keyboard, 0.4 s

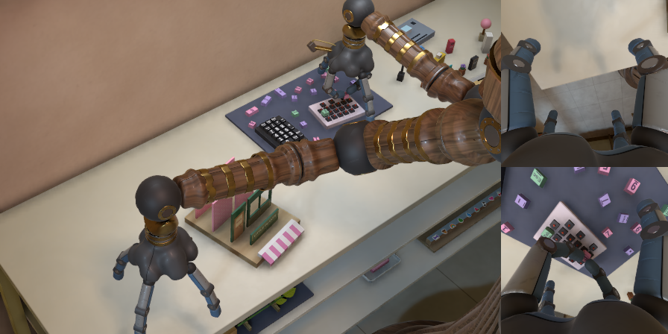R 310 1413 1671, 0 100 0, 87 0 50, 9, tips 0 -14 163, 121 0 174, 0 14 163, -121 0 175. L -131 1312 921, 0 100 0, 39 0 92, 195, tips 0 110 179, 110 0 179, 0 -110 179, -110 0 179. Base. Camera 1469, 2 72 70, 100 -3 0

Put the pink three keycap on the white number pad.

R> f14 s1 x4 thumb 0 -2 1 index 3 0 -2 middle 0 4 2 ring -4 0 -2
